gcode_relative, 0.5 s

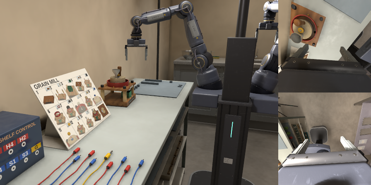R 402 -189 399, 0 0 -100, 0 -100 0, 110. L -90 597 297, -1 0 -100, 37 -93 0, 110. Base. Camera -1453 73 474, 90 33 -27, 35 -94 0

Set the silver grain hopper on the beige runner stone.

M2
